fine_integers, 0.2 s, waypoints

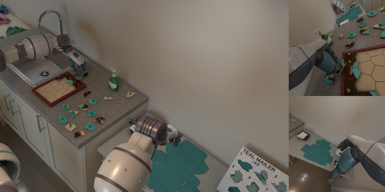R 605 -571 1355, 0 0 -100, 100 0 0, 119, tips 21 -14 152, 30 130 154, 6 130 155. L 886 429 991, 1 0 -100, -47 88 0, 0, tips 21 -43 153, 24 -71 156, 9 -55 86. Base. Camera -17 -980 2286, 57 49 -66, 71 -70 10
60545,-57064,135482,-22200,-22211,18,11900,2132,-1360,15191,2993,12959,15360,576,13028,15451,88581,42946,99144,-7622,30385,21,0,2140,-4322,15343,2432,-7129,15578,884,-5461,8561,0,0,0

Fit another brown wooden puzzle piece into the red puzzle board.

60552,-57101,135468,-22198,-22208,31,11900,2124,-1353,15192,2996,12954,15362,572,13022,15453,85379,44454,99044,-3059,31299,4,21,2220,-4791,15235,2504,-6641,15448,886,-5462,8550,-2,2,-3
